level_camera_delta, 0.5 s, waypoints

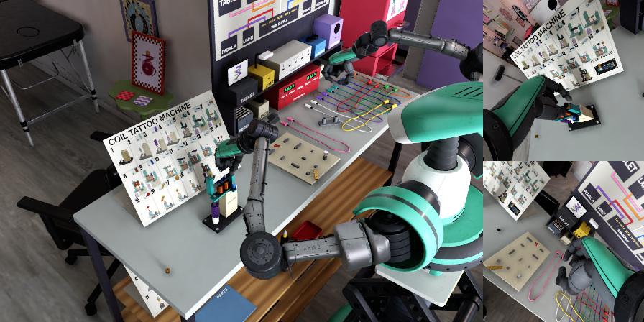R 318 752 1290, 0 100 -1, -86 0 50, 5, tips 18 33 106, 18 62 108, 7 43 74, -10 40 66, -21 39 60. L -33 867 989, -3 100 2, 85 4 -52, 0, tips 2 -37 125, 28 -57 126, 7 -44 75, -10 -41 67, -21 -40 60. Base. Camera 1950, 0 65 76, 100 0 0

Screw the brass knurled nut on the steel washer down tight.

R500500500t500500500i500500500m500501500r500501499l501500499 L500500500500500500506t514504500i488496500m500500500r500500500l499500499 B500500500
